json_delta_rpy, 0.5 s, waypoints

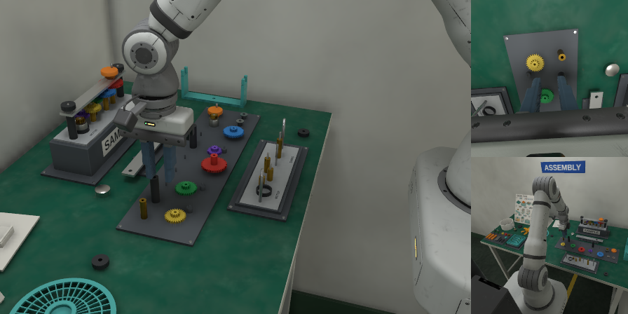R 591 59 84, -1 -1 -100, 100 -3 -1, 24. Base. Camera 307 709 568, 19 -82 -54, -97 -25 3

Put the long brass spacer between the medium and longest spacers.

{"arm": {"position": {"x": 24.3, "y": 25.9, "z": -21.7}, "rotation": {"roll": 0.1, "pitch": -0.3, "yaw": 0.2}}, "base": {"forward": -0.2, "left": 0.0, "turn_left": 0.0}}
